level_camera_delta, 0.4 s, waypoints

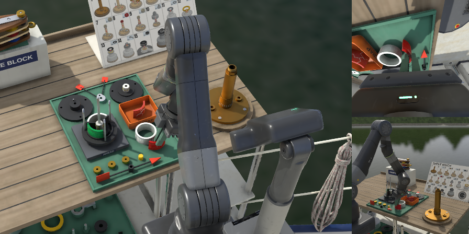R 42 1522 1204, -32 94 -13, 36 0 -93, 6. Base. Camera 1580, 5 76 65, 100 -6 0

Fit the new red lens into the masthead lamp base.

R440420512500456499498 B500500500
